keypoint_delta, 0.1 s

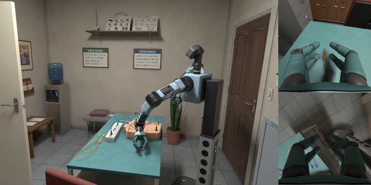R 442 502 1977, 7 99 7, 79 -2 -62, 24, tips 18 -20 131, 19 20 131, -19 20 131, -19 -20 131. L 28 639 1193, 7 50 -86, -100 0 -8, 24, tips 19 20 131, 19 -20 131, -19 -20 131, -19 20 131. Base. Camera 693, 0 19 98, 100 -2 0

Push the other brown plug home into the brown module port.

R499500500505500498498501504i500500500m500500500r500500500 L501527501499486493499486492i500500500m500500500r500500500 B500500500
